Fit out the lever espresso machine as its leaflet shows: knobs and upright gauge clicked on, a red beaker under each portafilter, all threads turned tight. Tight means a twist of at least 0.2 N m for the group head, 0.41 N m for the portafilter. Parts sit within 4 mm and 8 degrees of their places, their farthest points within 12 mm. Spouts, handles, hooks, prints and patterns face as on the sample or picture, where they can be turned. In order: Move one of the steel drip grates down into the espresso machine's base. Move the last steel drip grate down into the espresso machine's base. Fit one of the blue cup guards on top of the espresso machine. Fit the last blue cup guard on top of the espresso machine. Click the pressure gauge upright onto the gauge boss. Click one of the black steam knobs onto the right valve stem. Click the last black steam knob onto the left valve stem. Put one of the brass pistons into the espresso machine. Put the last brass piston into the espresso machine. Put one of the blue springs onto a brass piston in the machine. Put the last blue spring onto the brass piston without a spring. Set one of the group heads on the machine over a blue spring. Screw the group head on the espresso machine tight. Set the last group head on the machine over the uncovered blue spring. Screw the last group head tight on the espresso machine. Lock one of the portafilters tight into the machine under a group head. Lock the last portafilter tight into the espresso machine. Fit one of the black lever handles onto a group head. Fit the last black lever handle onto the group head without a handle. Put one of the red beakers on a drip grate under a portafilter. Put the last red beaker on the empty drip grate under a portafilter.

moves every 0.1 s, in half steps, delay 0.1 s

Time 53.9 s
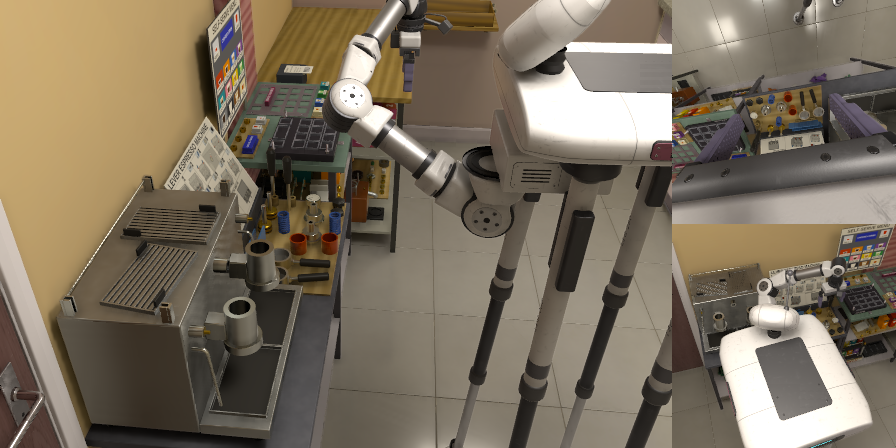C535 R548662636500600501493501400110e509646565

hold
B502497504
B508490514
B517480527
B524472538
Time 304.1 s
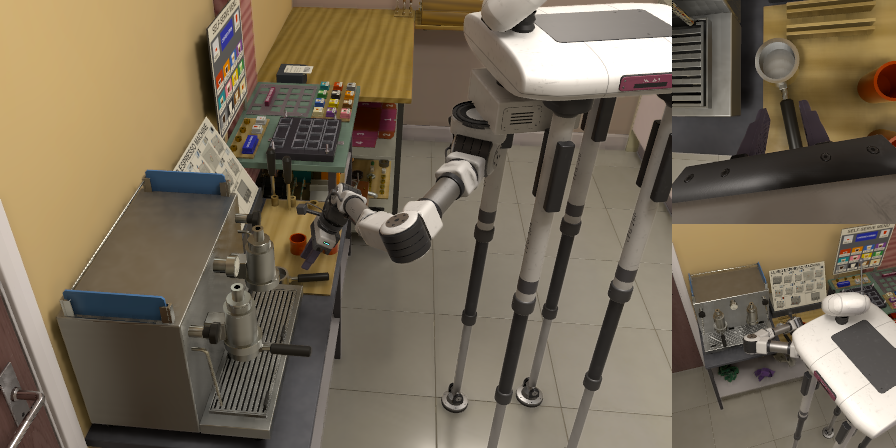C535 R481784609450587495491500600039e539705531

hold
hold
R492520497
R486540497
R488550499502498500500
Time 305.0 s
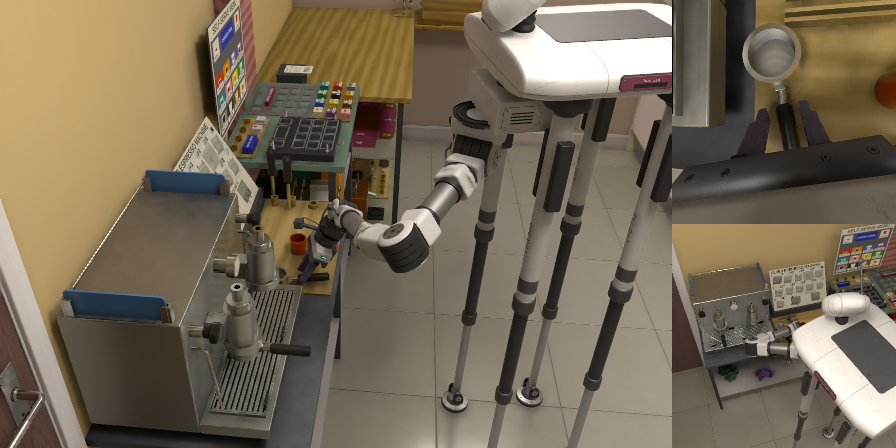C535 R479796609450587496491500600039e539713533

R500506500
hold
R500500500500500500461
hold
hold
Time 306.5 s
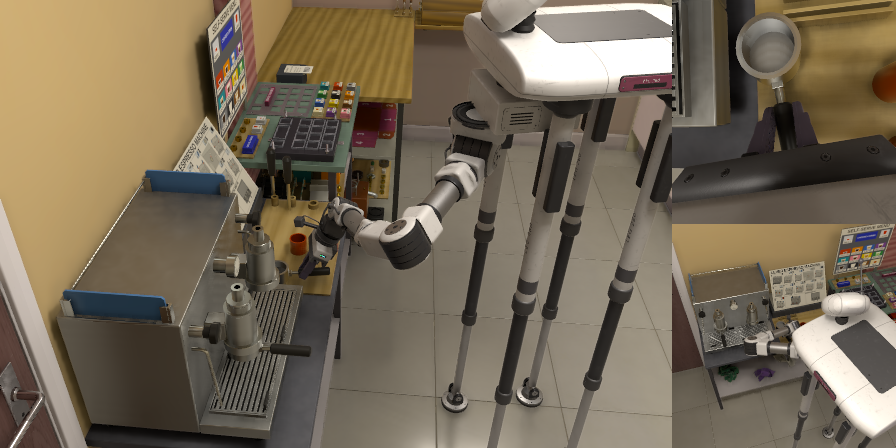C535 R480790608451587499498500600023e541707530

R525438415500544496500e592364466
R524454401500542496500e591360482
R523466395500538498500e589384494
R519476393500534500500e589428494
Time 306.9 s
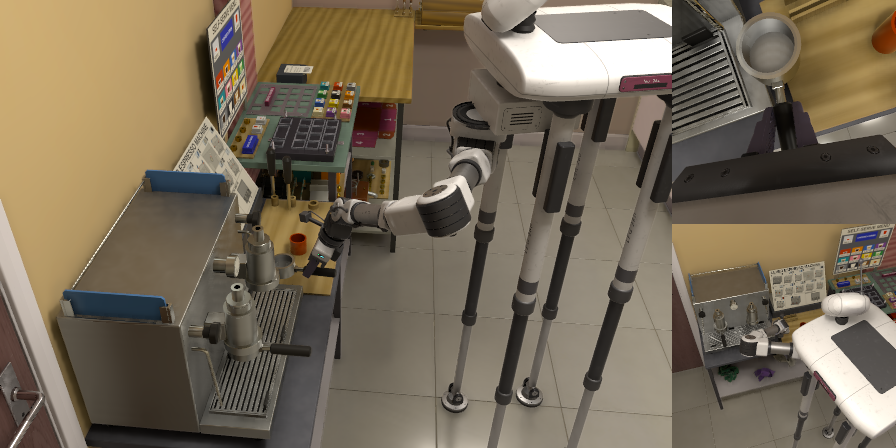C535 R485778591456589513529500596023e559679522

R517482393500530500500e576452497
R510482398500528500500e575486491
R508486404502526502500e583538479
R504488406502526502500e588576474
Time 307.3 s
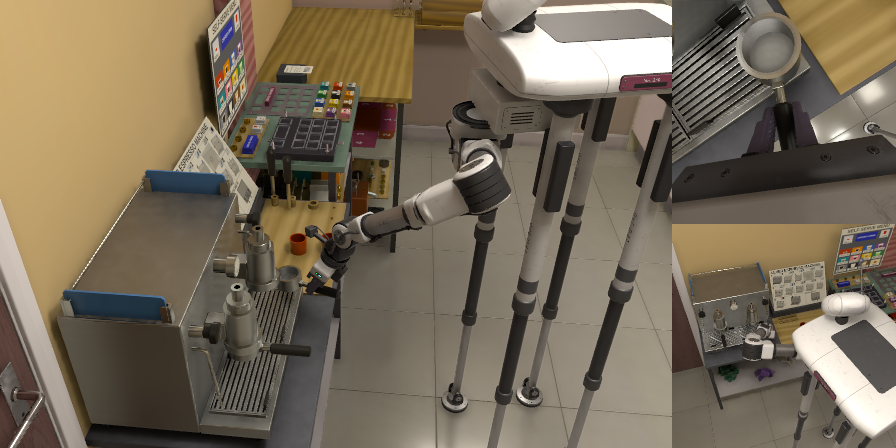C535 R488773569461589523550500587023e576668521

R501486398502528504500
R491482397504530504500
R478480402504530504500
R465480424502528504500
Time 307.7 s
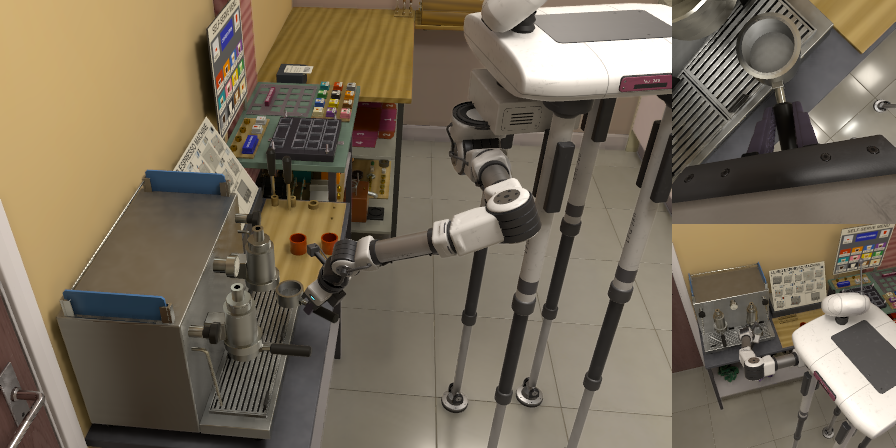C535 R487771547464588532566500575023e591684516

R455480449502522504500
R455482477502516504500
R464488502
R475494510500504502500
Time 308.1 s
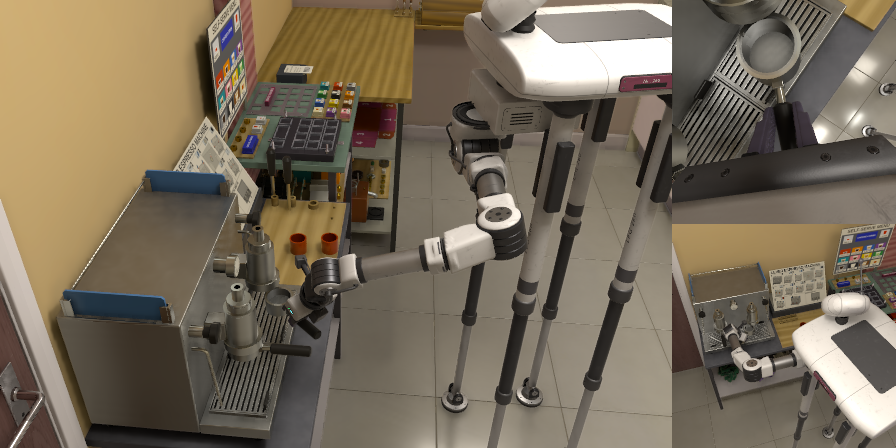C535 R478767535468587539577500563023e584692516

hold
R498498502
hold
hold
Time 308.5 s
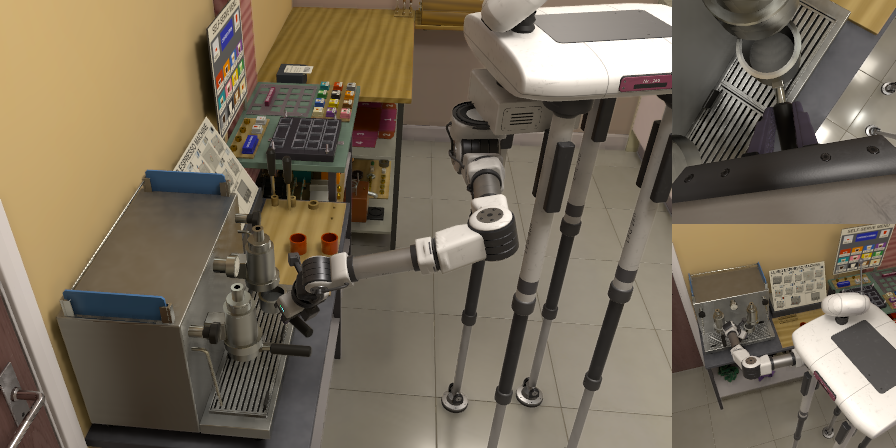C535 R475766537469586539579500562023e581692516

R491496511
R483492521500498502500
R478492529
R478492529
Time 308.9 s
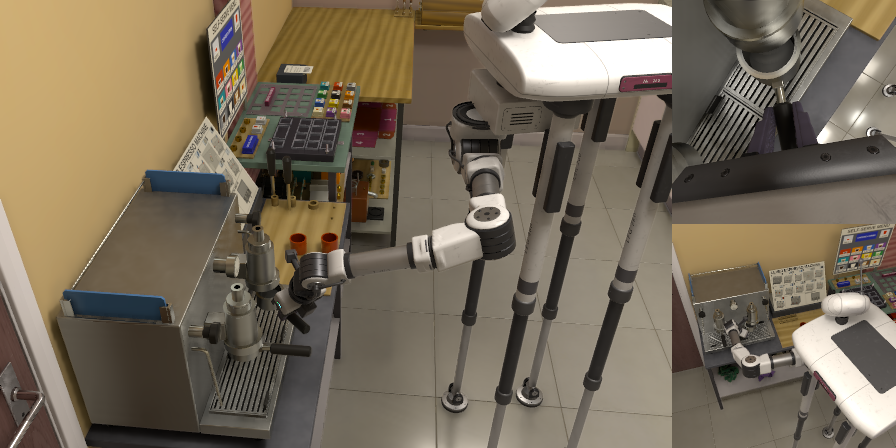C535 R473766539468586539578501563023e580692516

R478492527502500502500
R483492521
R489488513
R496482504
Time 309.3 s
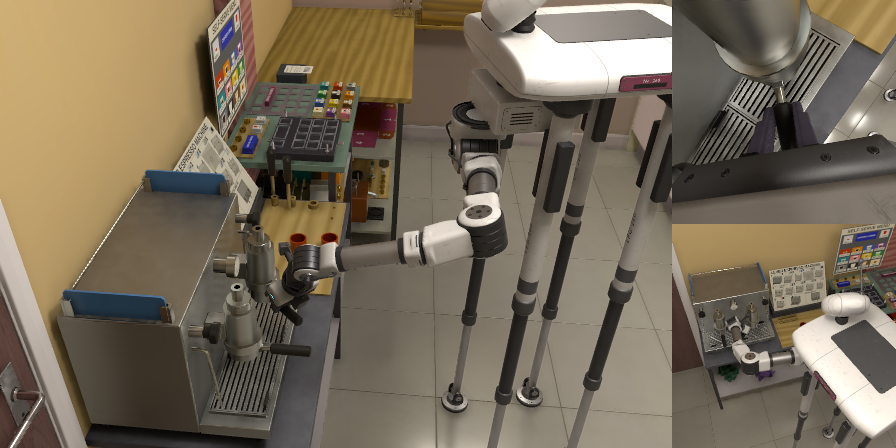C535 R469765545467586539578501563023e576691516

R500480500
R502482500
R500488500
R500490500500500502500
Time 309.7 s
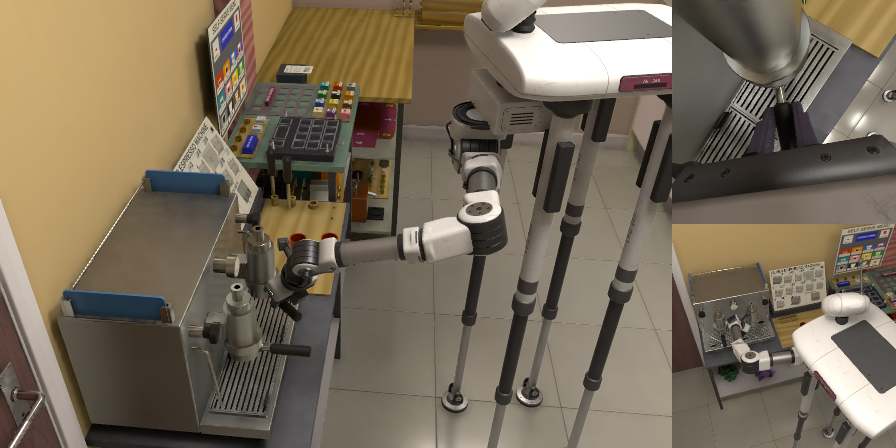C535 R469762545467586539578501563023e576689517

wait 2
R508490506500484502500
R513490513500466502500
R517490519498454502500
R517490521498450502500
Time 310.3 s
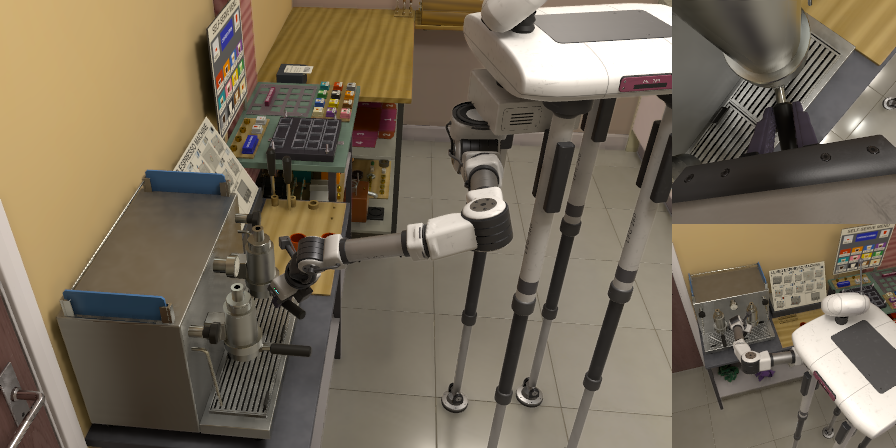C535 R470762546463586535570501572023e578686517

R514490525498446502500
R512492525500448502500e488420523
R509492523500454502500e491456515
R505492518500462502500e498490504
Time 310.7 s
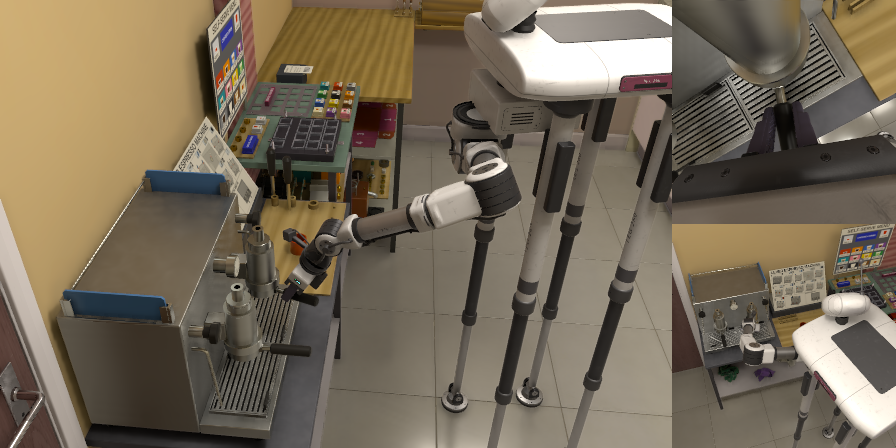C535 R474762552453586518538501593023e579668520

R501492516500470502500e502516494
R501492512500474502500e509534489
R499492510500478502500e503530492
R499492508500480502500e498518496
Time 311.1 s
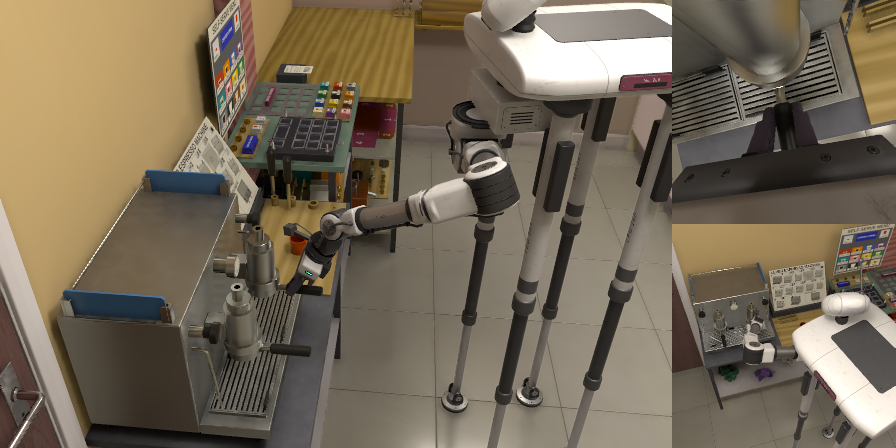C535 R475762556450586506515501599023e579669520

R498492504500486502500
R498492504
hold
hold
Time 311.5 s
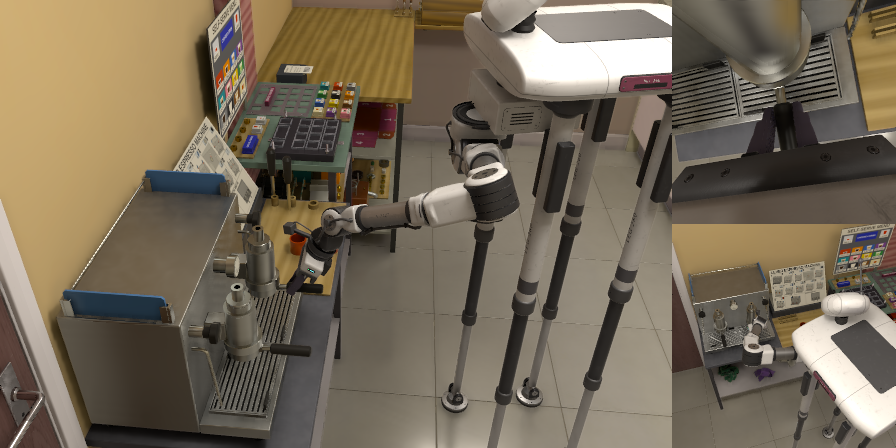C535 R475762557449586503510502600023e578671519

R500494502500494500500
R500498500500498500513
R500498500500500500500
hold
hold
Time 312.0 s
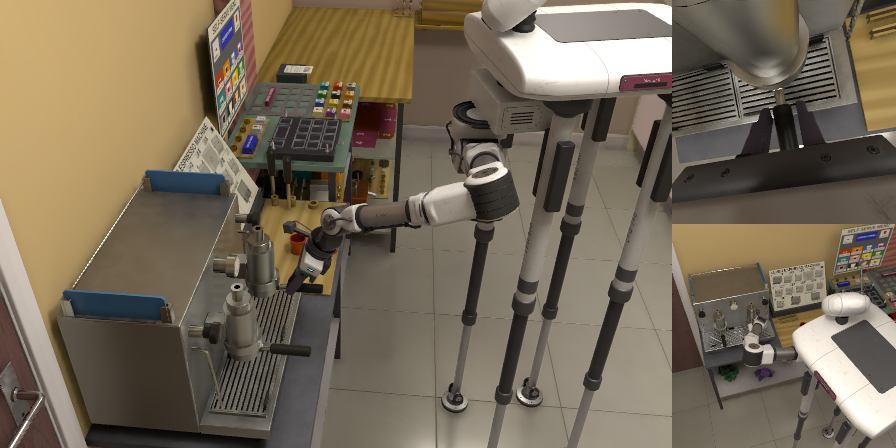C535 R475761557449586504511502599036e578671519

R502500498
R502484498
R502464502e514494501
R501456516498502498500e508498501
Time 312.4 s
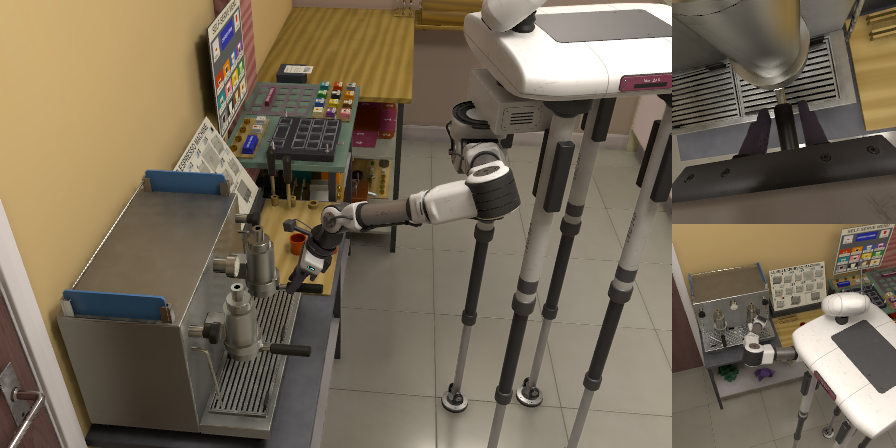C535 R475759557449586503510502600036e579670520

R500458536496504494513e490492503
R498462564493508492500e468498504
R498466588489512487500e441492510
R499472602487512485500e421496515
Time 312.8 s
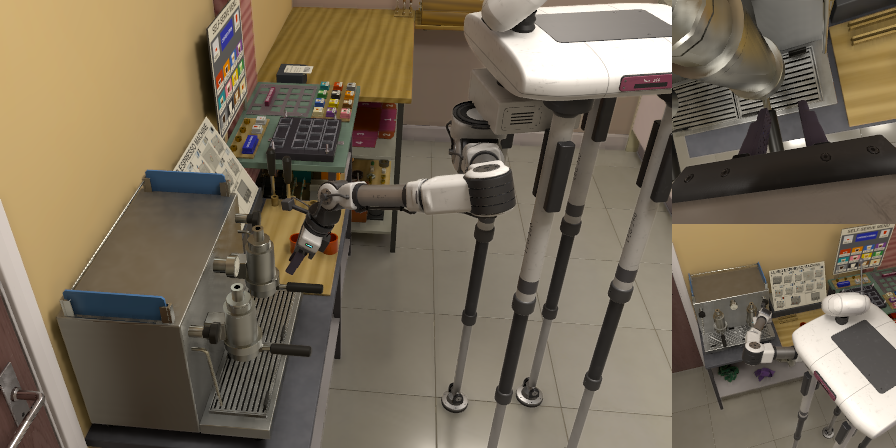C535 R476750567454589502514505599039e577669520

R497476606487514485500e408500522
R495480608489514485500e402492534
R493482608489514485500e395500539
R493482608489514483500e391512547
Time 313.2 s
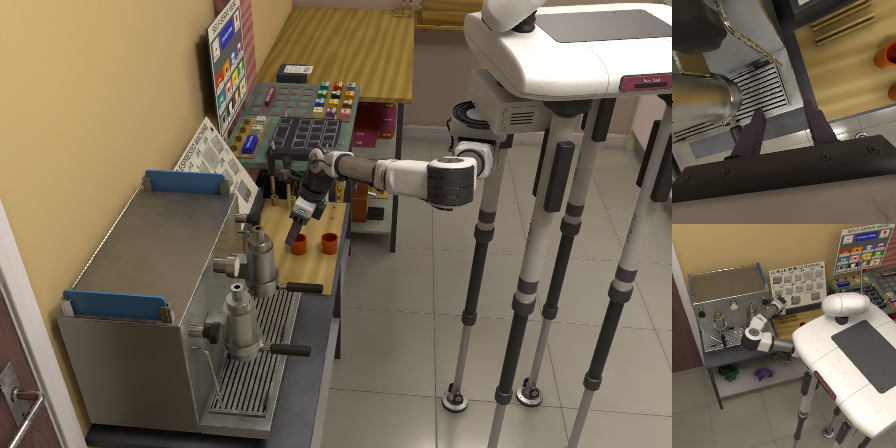C535 R475745589463593497525513596049e559668525

R491484608489514483500e392504559
R489484608489516483500
R487484609491516483500
R485484607491516483500
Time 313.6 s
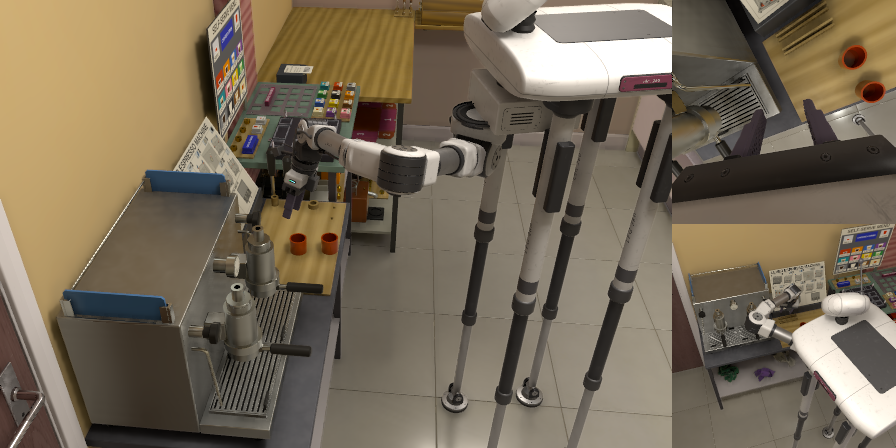C535 R474742612475596493537517591049e536668538

R485486605491516483500
R483486607491516483500
R483488607493514484500
R481490607493514484500
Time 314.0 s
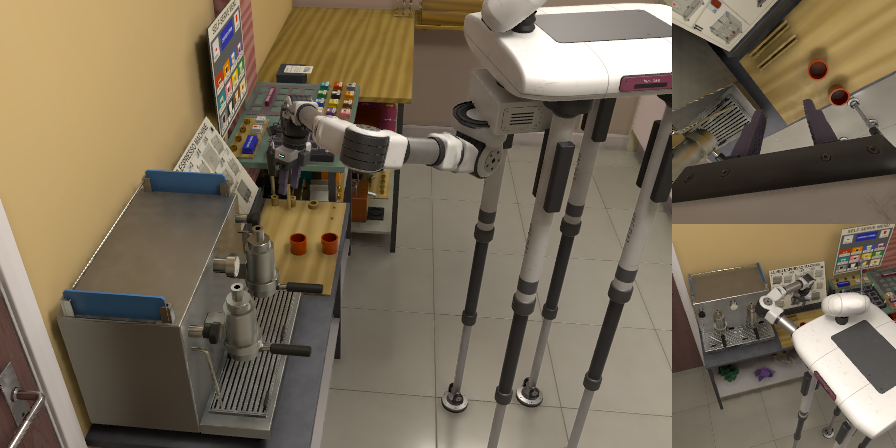C535 R470739635486598488550518585049e518667558

R481492607493516484500
R483494607495516484500
R485496607495516484500
R487498607495516482500
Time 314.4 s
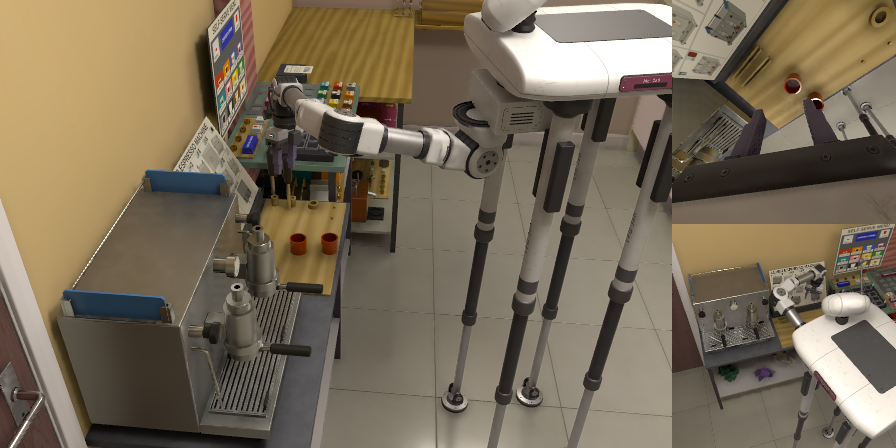C535 R467737658497599484561514578049e506669581

R487500607495514482500e478520627
R487504607495514484500e488524631
R487506607497514484500e497530634
R489512606497516484500
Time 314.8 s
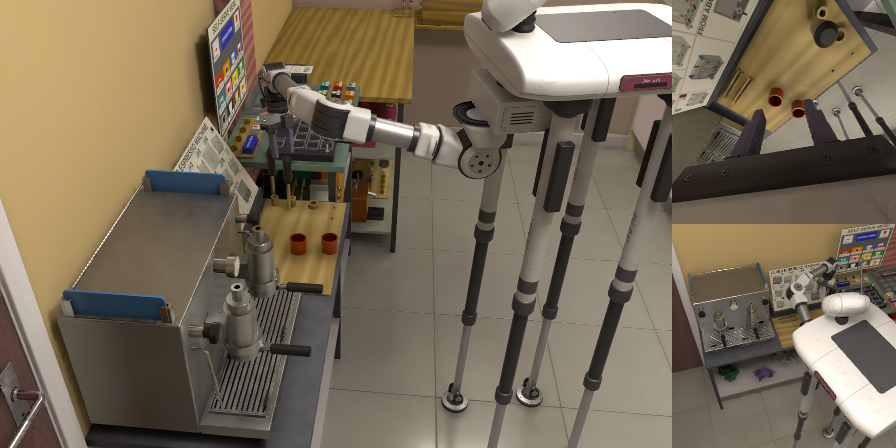C535 R465737681508598480570509570049e501674609

R492516600499514484500
R497524580499512486500
R498530556499508490500
R500532528500504496500
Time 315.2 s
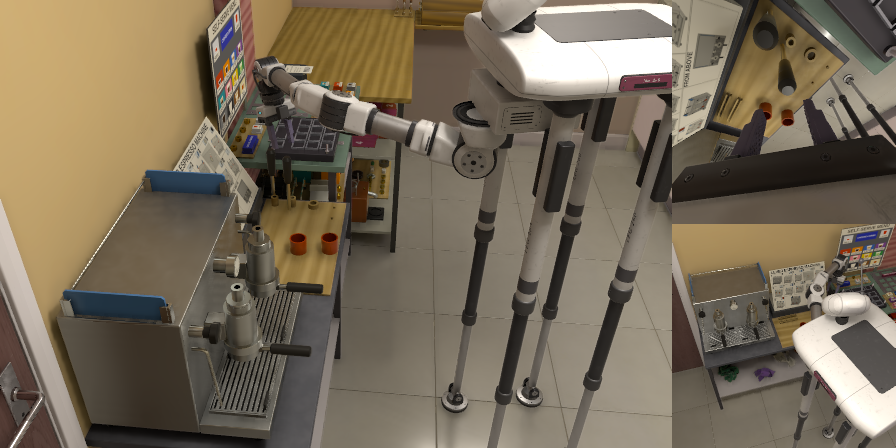C535 R464741700517596477578501563049e505683637

R501532510
R500520498500500500500
R500508498
hold
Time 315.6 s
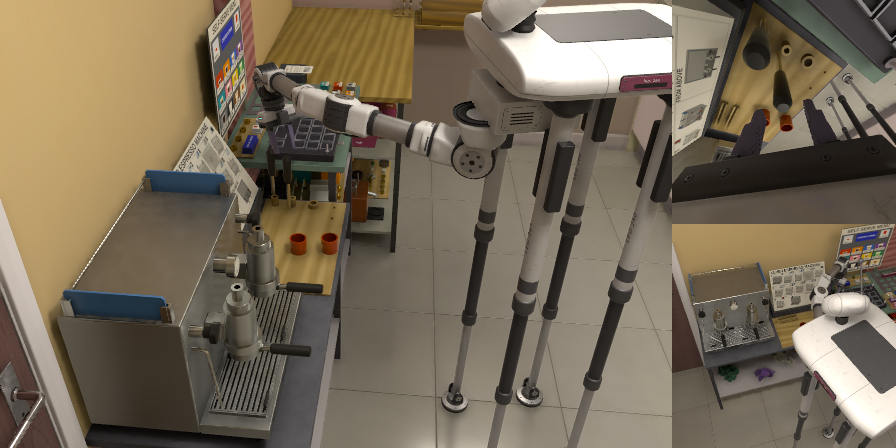C535 R464747703519596477578500562049e507687643

hold
R502518494
R505538488
R507548486500500502500
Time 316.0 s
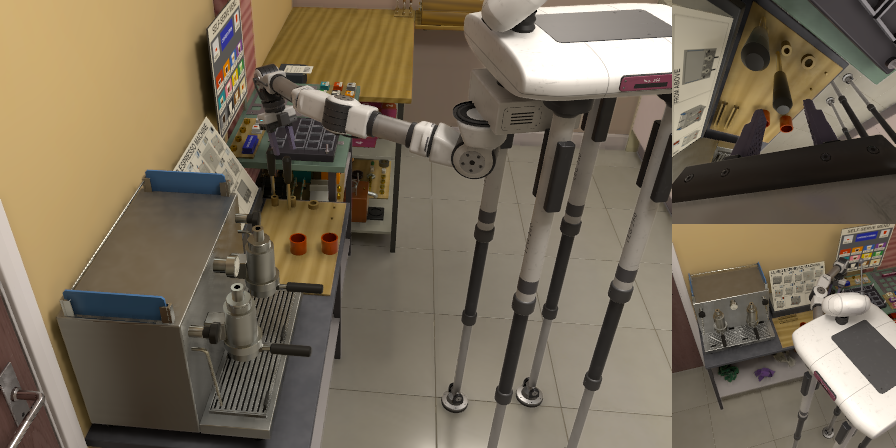C535 R464749702519596477578500562049e506688643

R507548488
R507546490
R509542491
R507536490
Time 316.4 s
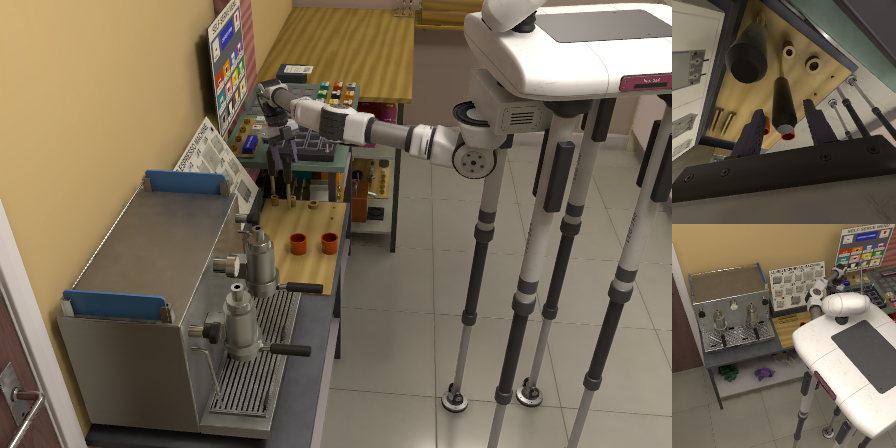C535 R466759700518596477578501562049e504692638

R506532492
R504520496
hold
hold
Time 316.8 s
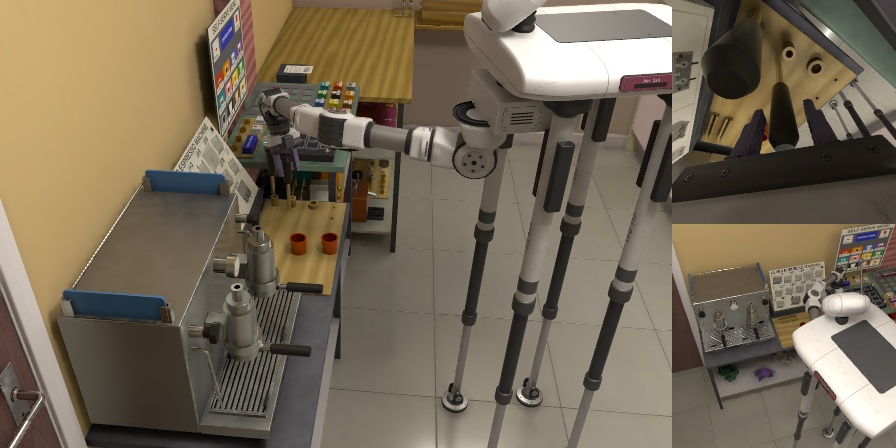C535 R467765698518596477578500562049e503694635

R500498500500500500460
R500500500500500500460
R500500500500500500460
hold
R498500500500500500460
hold
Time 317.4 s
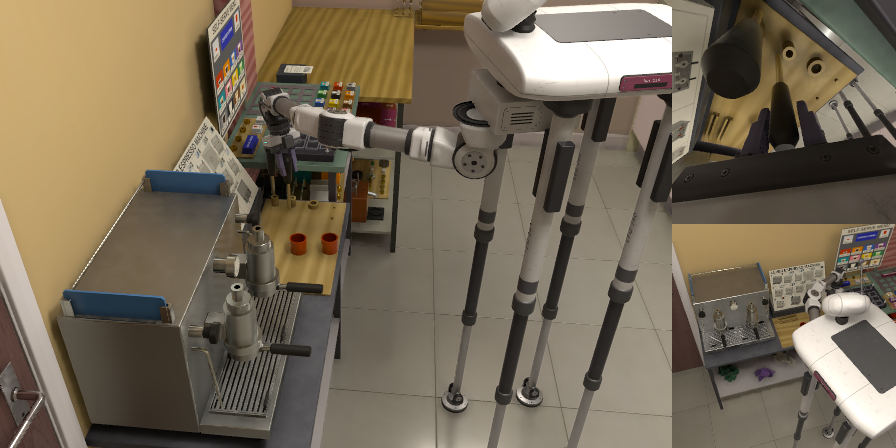C535 R467765698518596477578500562029e503694635

R500500500
hold
hold
hold
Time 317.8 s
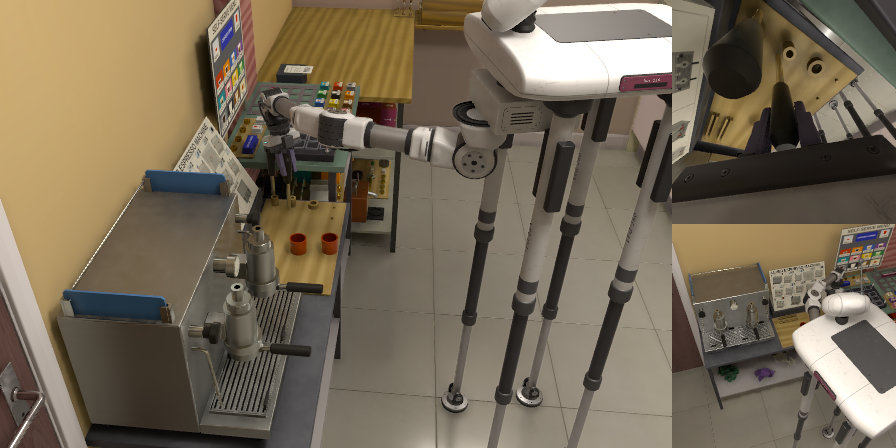C535 R467765698518596477578501562028e503694635

R500486500
R500470500
R500456500
R500454500
R500460500
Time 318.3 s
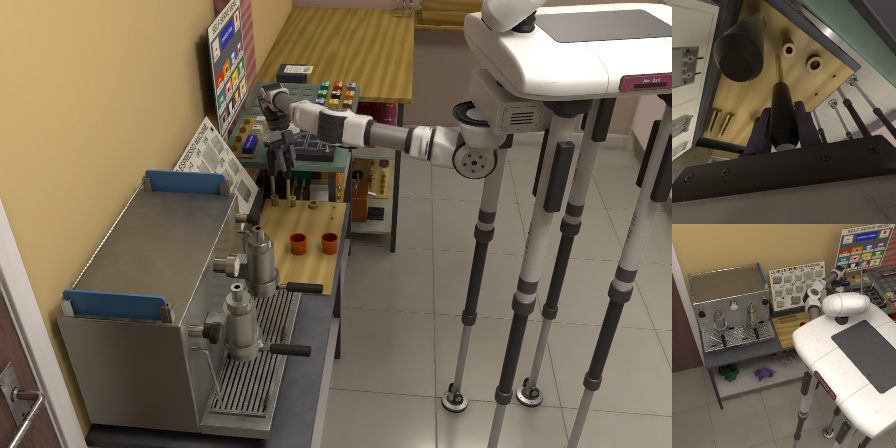C535 R467759698518596477578501562028e503692635

R500470500
hold
R500496500
hold
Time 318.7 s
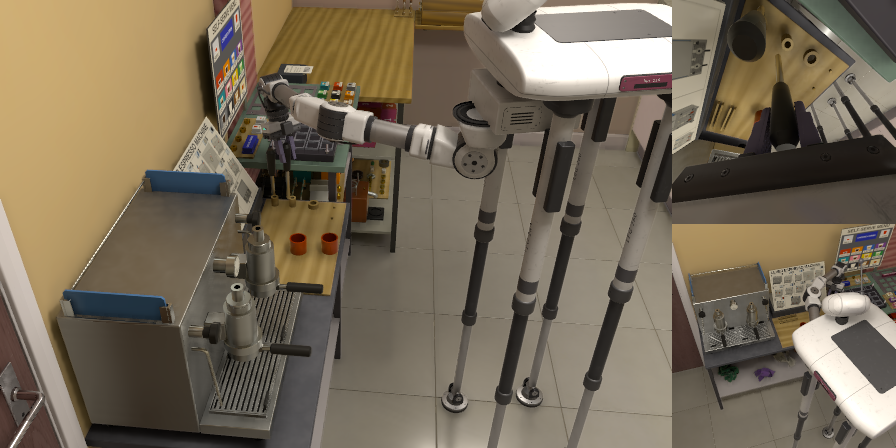C535 R467753698518596477578500562028e503689634

hold
R499486482502504500500
R499470460502510500500
R496454436502516500500
R497448420502520502500
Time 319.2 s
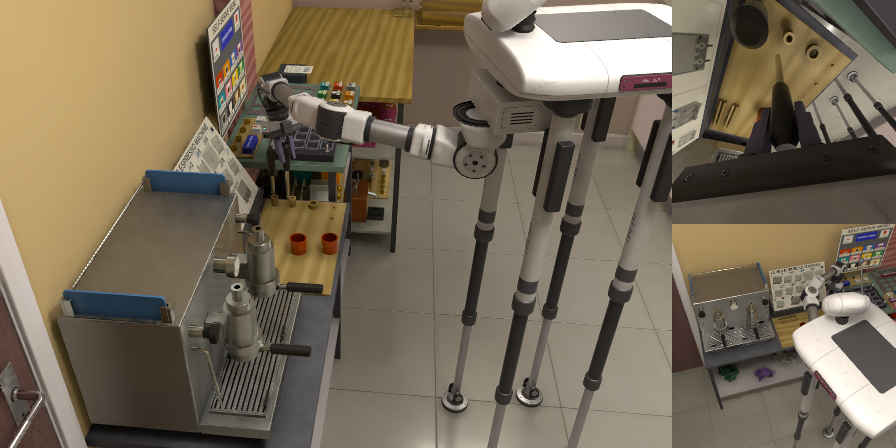C535 R467750694517596477580500560028e502686629

R496442410502524502500
R496440408500526500500
R496438410500526500500
R496438410500526500500
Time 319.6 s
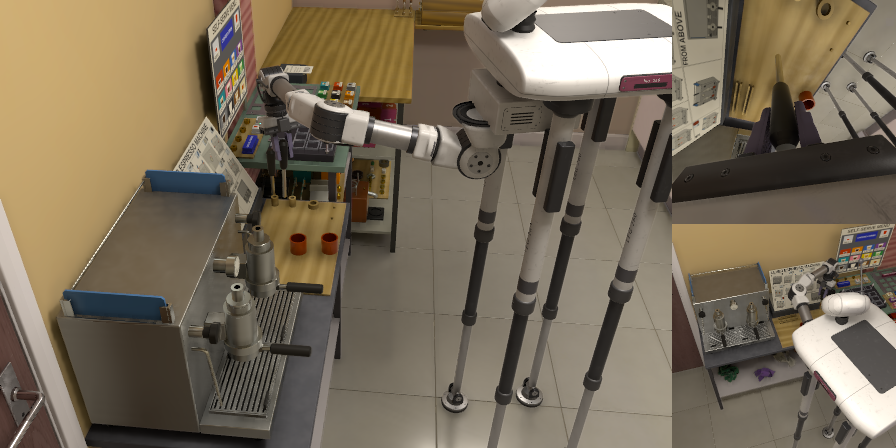C535 R466739676511596476589501545028e500677610

R496436410500526500500
R496436410500526502500
R496436412498526502500
R496434412498526500500
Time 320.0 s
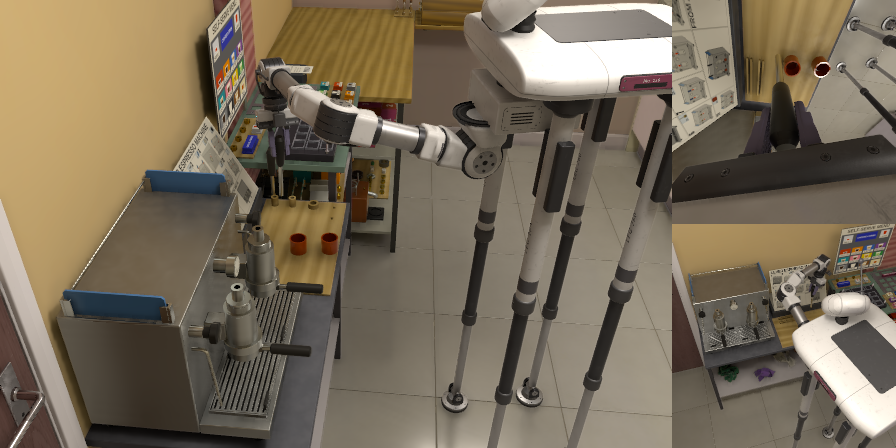C535 R465725657505597475596502527028e504667591

R495434414498524500500
R495434414498524500500
R495434414498526500500
R496434412498526502500
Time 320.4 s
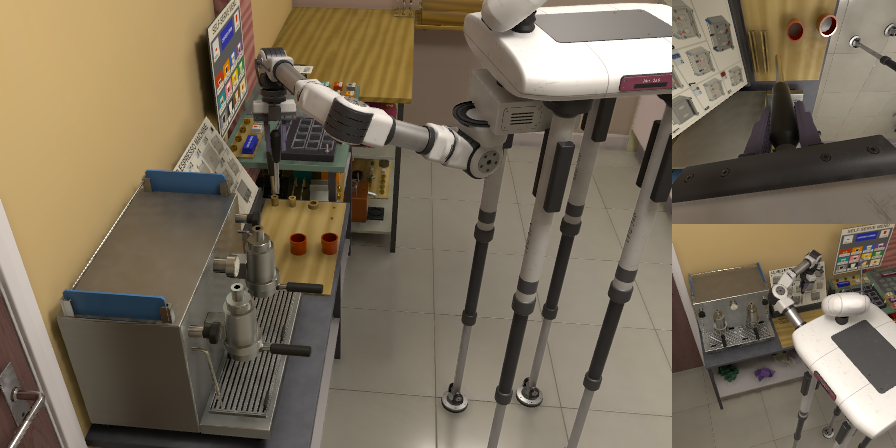C535 R463711638499596473600503508028e511660577

R496434412496524502500
R496436412496524500500
R496438412496524500500
R496440408496524500500
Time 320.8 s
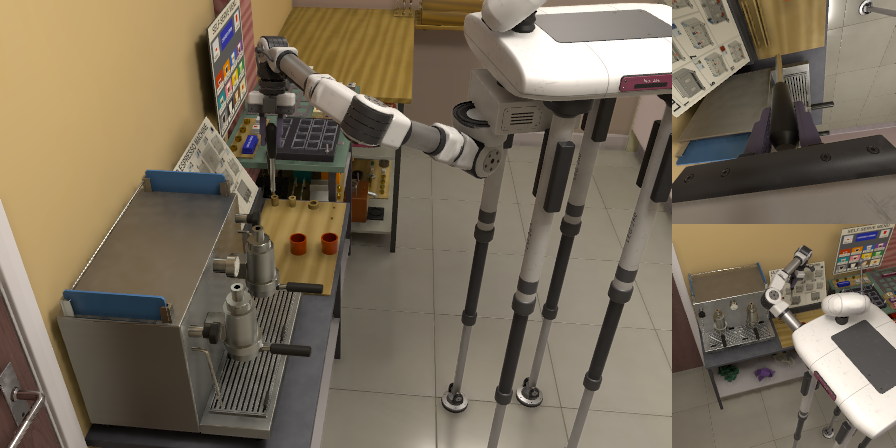C535 R462697619493596472599504489028e520654564

R498444406496524500500
R496446404496524500500
R496450404494524502500
R496452402494526502500
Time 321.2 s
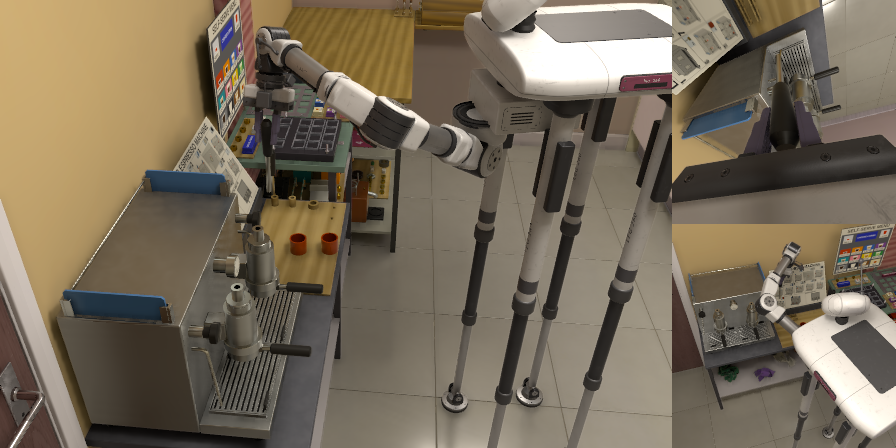C535 R461685599488595471596503471028e530650554

R496456400494526500500
R494462399494524500500
R494470399494524500500
R496478404492524499500
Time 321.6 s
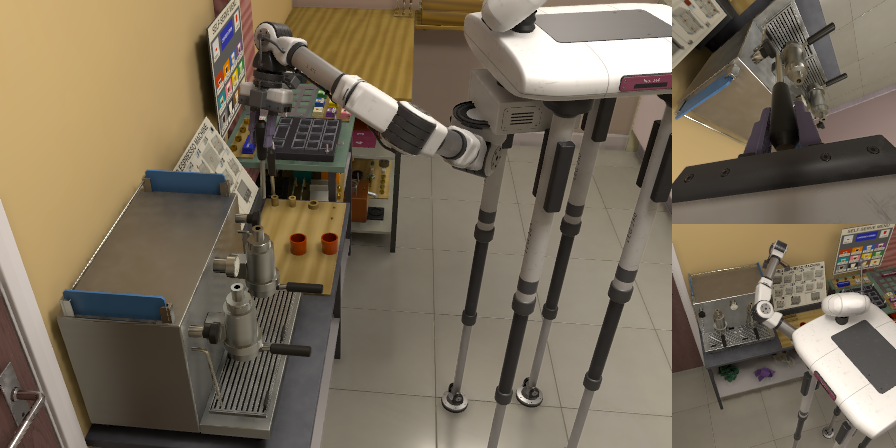C535 R460676578482594470589502454028e540649545

R497494422494520500500
R498508444496514502500
R498522468
R499526486498502500500
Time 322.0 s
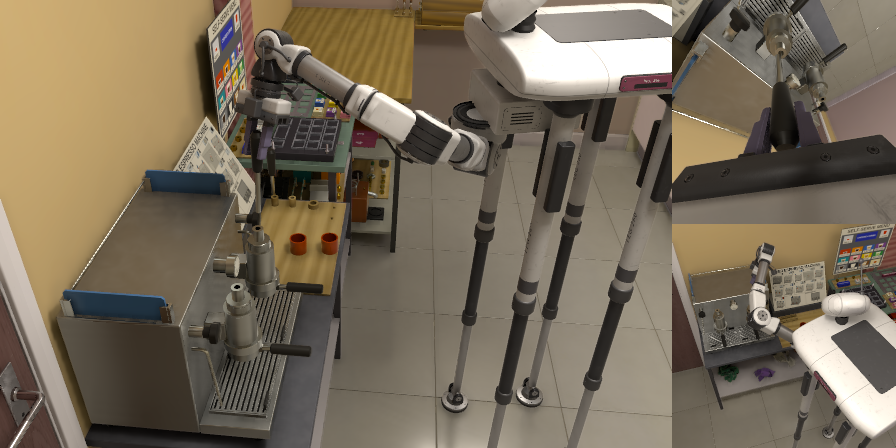C535 R459674561477592469581501442028e547652539

R500520498
hold
hold
R500498500
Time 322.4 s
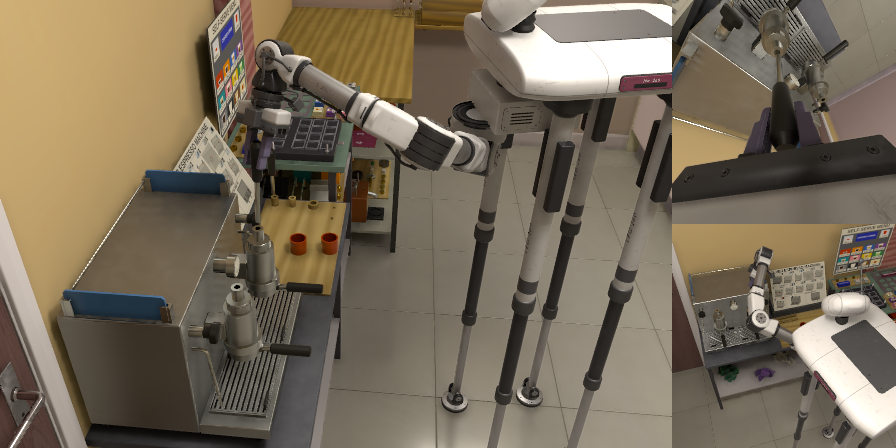C535 R459678559477592469581500441028e548653537

R500500500
R500514500
R500526498498502502500
R500524498
R500514500
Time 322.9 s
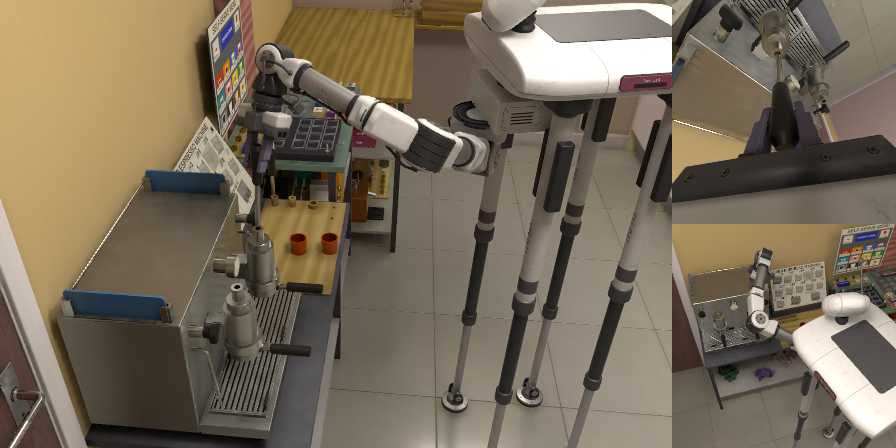C535 R459681559476592468580500440028e548655536

R500506502504500498500
R498502500506500496500
R495502492510500493500
R491506487510500493500
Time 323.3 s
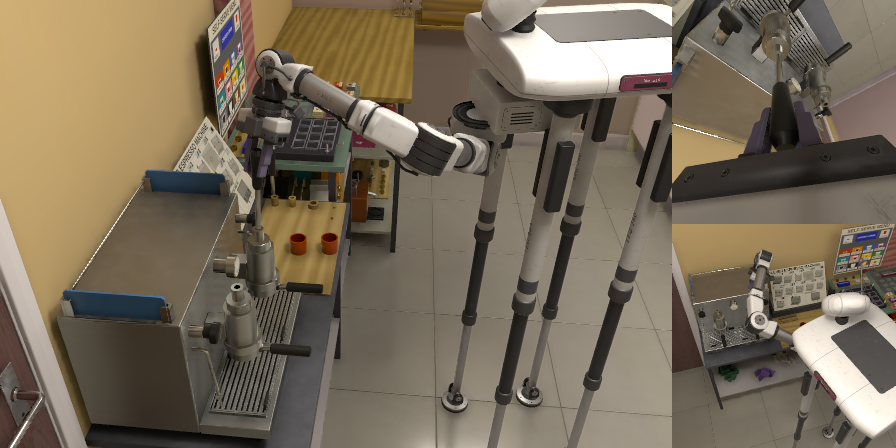C535 R458683559477593470580501440028e548656536

R491514487508500493500
R493520492504500496500
R496518496502500498500
hold
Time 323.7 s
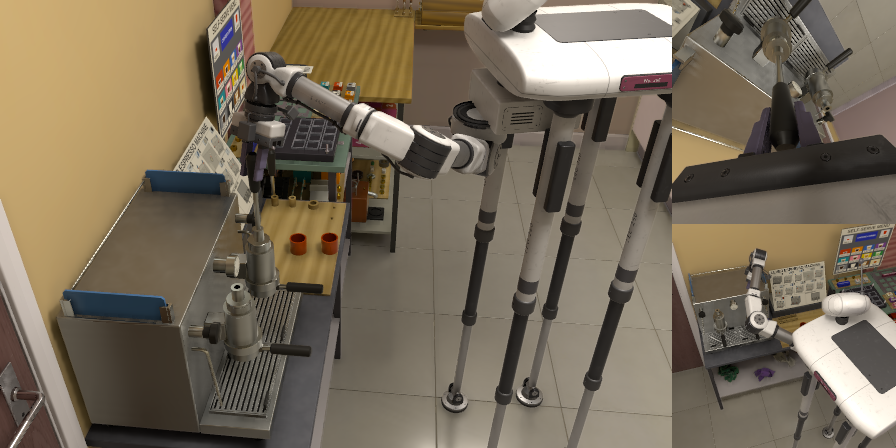C535 R457684557481595476580501440028e546658536

hold
R496532498502500498500
R496550496
R496560496502500496500
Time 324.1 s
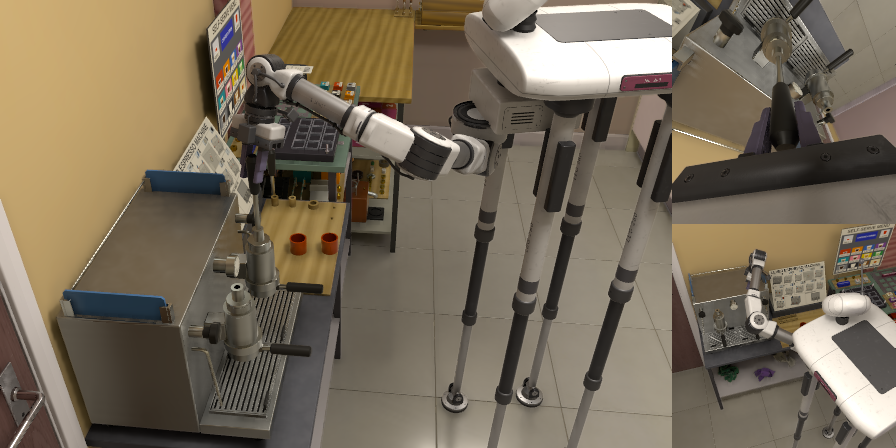C535 R457685557481595476580501440028e546658536

R496562498
R496550498
hold
hold
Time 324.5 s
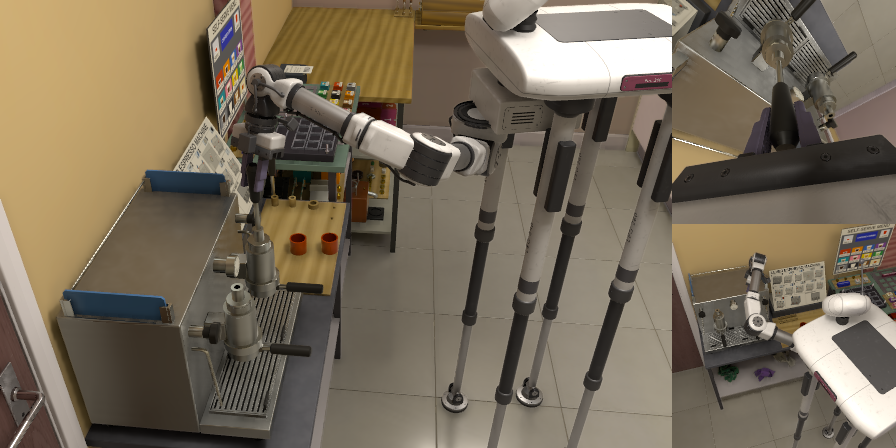C535 R457690557481595476580501440028e546661534

R498516498502500498500
R500502500500500500513
R500500500
hold
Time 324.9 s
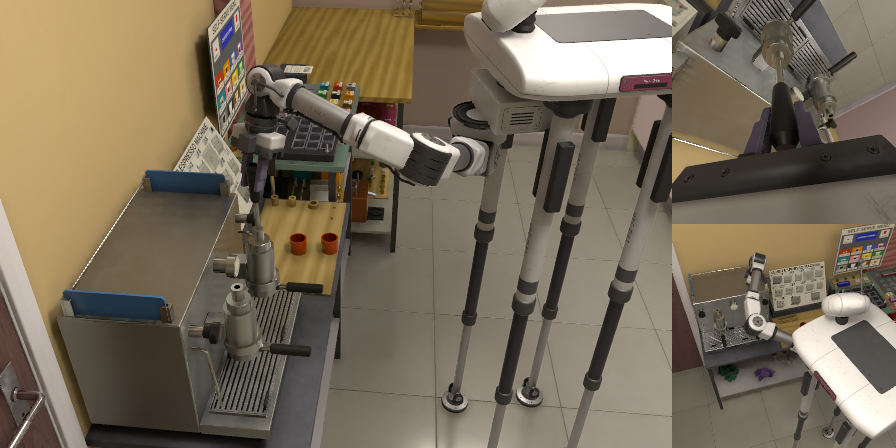C535 R457690557481595476580501440029e546661534

hold
R502494500500500500508
R504476504
R509456511
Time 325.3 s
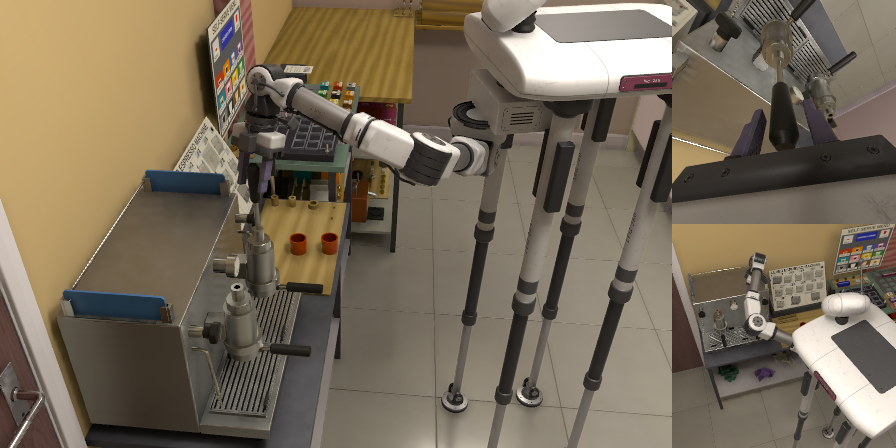C535 R457689557481595476580501440049e547660534

R511442517
R511440519
R510452527500502500500
R507468541
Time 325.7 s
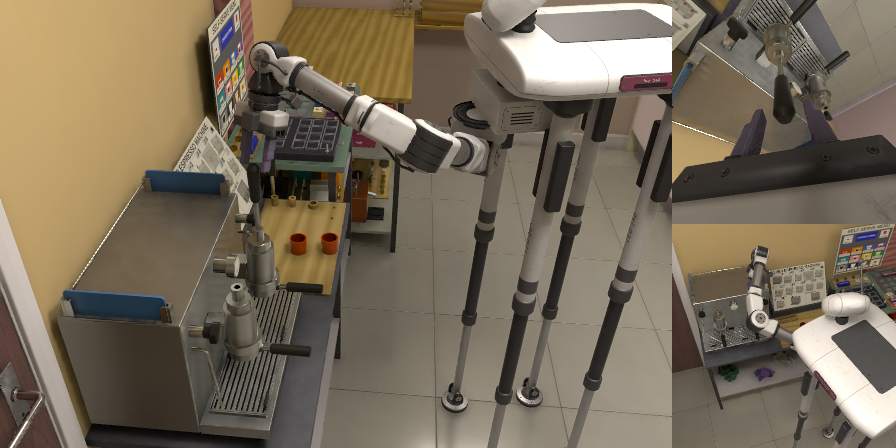C535 R459677560481595476580501440049e547655537

R504488566500506498500
R502504588500508498500
R499522602502510498500
R497532606502510498500
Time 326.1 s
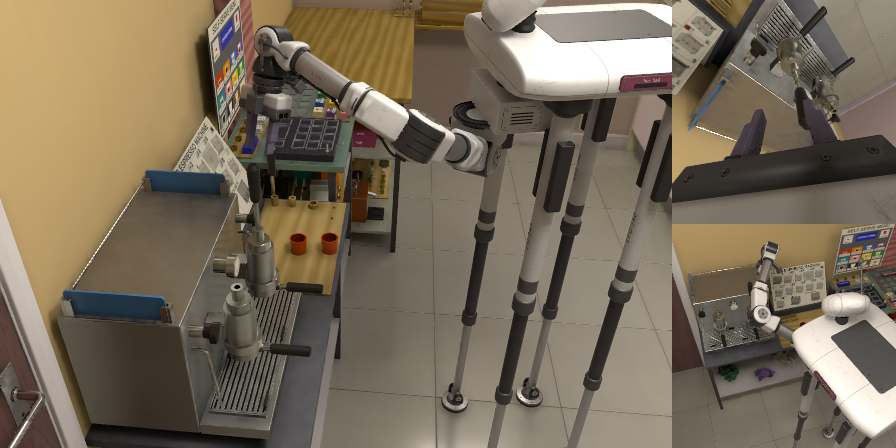C535 R460676575481596477577500437049e543652541

R497540606502510498500
R495546604502510496500
R496548600502512496500
R496548598502512498500e452518535
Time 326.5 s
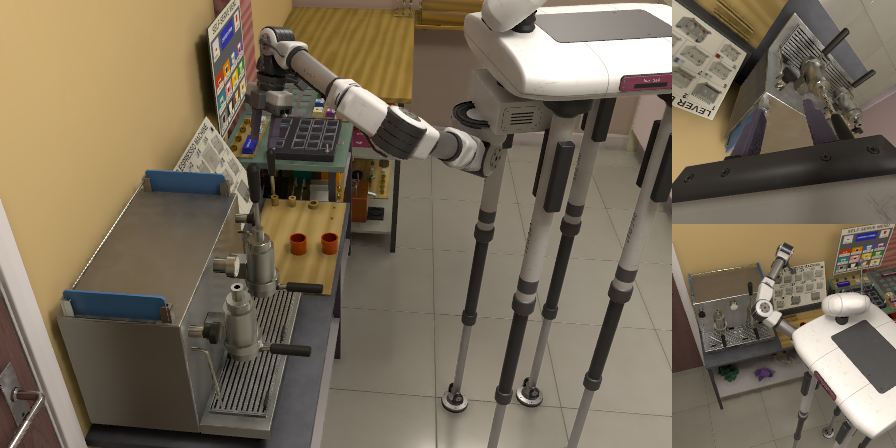C535 R460685598482596480572499431049e534653548

R494546596502512498500e452520537
R494546596502512498500e451518543
R494548600502510498500e451518549
R494550602502510500500
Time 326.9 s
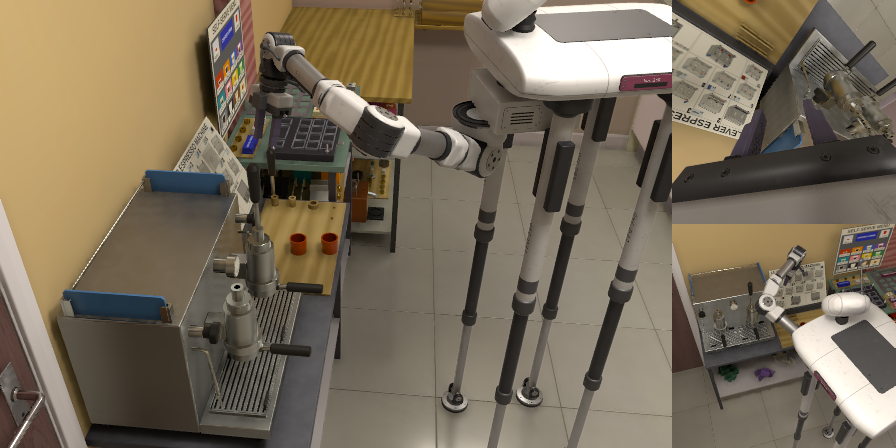C535 R459695619481597483566499425049e524656556

R494550602500510500500
R494550600500510498500
R494550602502510498500
R494550602502510500500
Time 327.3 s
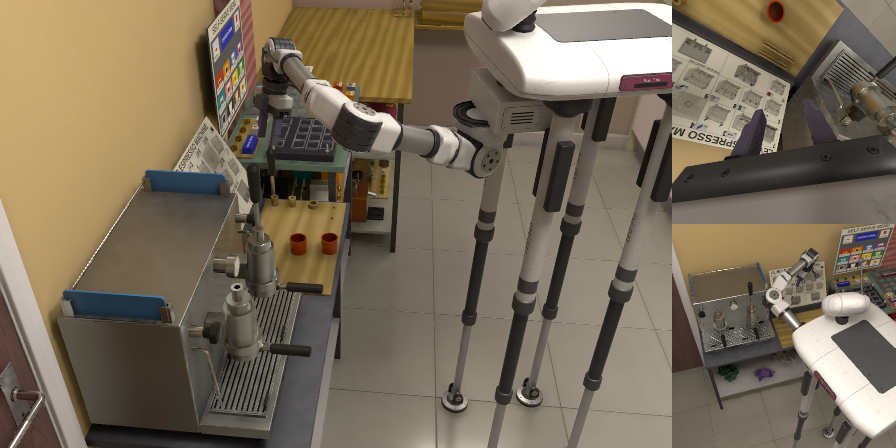C535 R458705640481597484560498420049e514660569

R496550602502510500500
R496550600502510498500
R494550600502510498500
R494550600502510500500
